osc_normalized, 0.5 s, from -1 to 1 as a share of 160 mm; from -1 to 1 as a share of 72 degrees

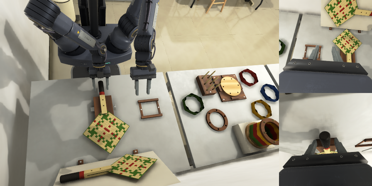R 378 -2 44, 62 0 -79, 0 100 0, 60. L 512 180 226, 64 0 -77, 0 -100 0, 44. Base. Camera 835 -40 942, -39 25 -88, 20 96 19

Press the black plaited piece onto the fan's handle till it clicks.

[0.017, 0.002, 0.282, -0.001, 0.045, -0.001, -0.64, -0.002, 0.000, 0.001, 0.000, 0.000, 0.000, 0.21, -0.004, 0.000, 0.000]
